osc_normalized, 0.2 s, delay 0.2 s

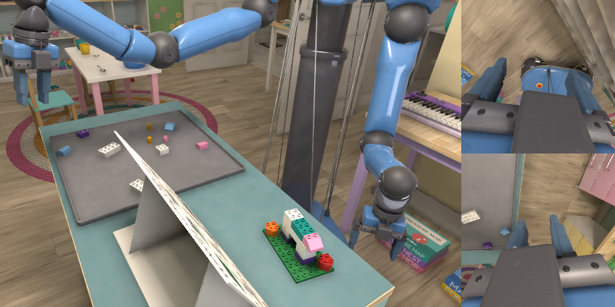R 645 -603 1080, 18 -12 -98, 93 -29 21, 36. L 491 227 725, 0 0 -100, 0 -100 0, 94. Base. Camera 1198 21 1394, -82 -23 -53, -29 96 4

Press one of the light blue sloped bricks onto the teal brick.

[-0.227, -0.201, -0.018, -0.099, -0.039, 0.040, 0.22, 0.000, 0.000, 0.000, 0.000, 0.000, 0.000, -1.00, 0.000, 0.000, 0.000]
